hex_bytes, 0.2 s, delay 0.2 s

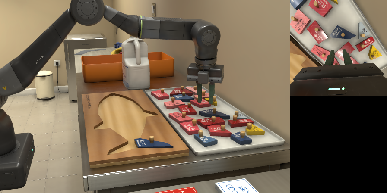R 199 330 1018, 6 99 16, 92 0 -38, 27. Base. Camera 417, -1 30 95, 100 2 0

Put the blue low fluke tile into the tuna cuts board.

8A08268AF8017EB827C03800800800
